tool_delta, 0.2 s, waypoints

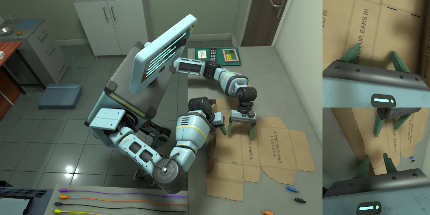R 197 832 529, 48 87 -10, 85 -49 -19, 40. L 314 908 561, -12 81 -57, -98 0 22, 90. Base. Camera 927, -7 76 65, 100 9 0

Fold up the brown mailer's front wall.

R499500538498499500501 L490501516500497500501 B500500500
